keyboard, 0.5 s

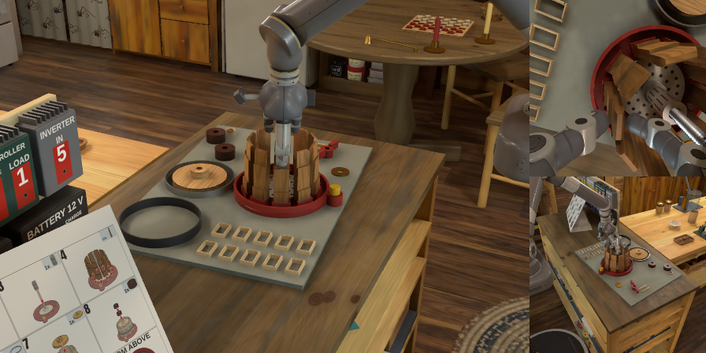R 41 652 1351, -1 100 10, 2 -10 100, 17, tips 0 -21 176, 30 112 168, 0 19 178, -30 111 168. Base. Camera 806, 0 46 89, 100 -1 0

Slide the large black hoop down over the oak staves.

> a19 r77 w5 k1 q1 j1 index 0 7 -6 ring 0 9 -8
